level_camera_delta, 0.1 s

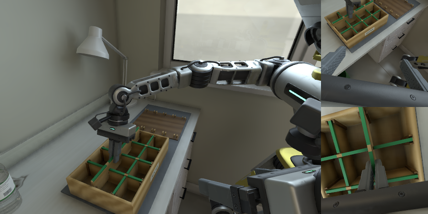R -134 407 405, -10 95 -29, -94 1 35, 5. L 133 225 183, -33 65 68, 93 14 33, 110. Camera 492, 2 47 88, 100 -4 0

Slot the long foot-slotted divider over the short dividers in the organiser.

R499517501500500500495 L500500500
